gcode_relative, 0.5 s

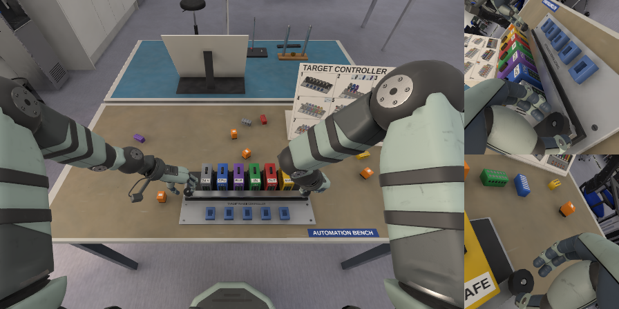R 446 -248 888, -1 6 -100, 36 -93 -6, 33, tips 13 16 104, 18 64 106, 5 60 105, -8 35 50. L 446 154 889, 0 -6 -100, -18 98 -6, 33, tips 18 -17 105, 20 -63 106, 4 -63 105, -8 -34 51. Base. Head 0 53. Camera 129 1 1492, 60 0 -80, 0 -100 0

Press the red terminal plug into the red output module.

T1 G91 G1 X0.1 Y-0.2 Z-0.2 A-0.8 B-2.5 C47.6 S37.3
T1 M100 (index) 0.9 -2.3 -0.5
T1 M100 (ring) 0.1 0.5 3.6
T2 G91 G1 X-0.6 Y-1.0 Z13.0 A0.1 B1.3 C25.9 S36.7
T2 M100 (thumb) -2.4 0.3 -0.1
T2 M100 (ring) 0.8 -0.1 2.1
